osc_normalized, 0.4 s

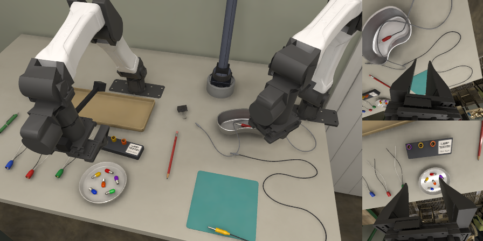R 398 -295 116, -8 2 -100, 1 100 2, 75. L 260 188 108, -2 1 -100, 70 71 -1, 29. Camera 807 43 705, -66 -16 -74, -22 98 -1

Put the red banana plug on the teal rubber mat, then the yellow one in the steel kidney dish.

[0.000, 0.000, 0.000, 0.000, 0.000, 0.000, -1.00, -0.426, -0.344, -0.072, -0.011, -0.017, -0.704, 0.36]
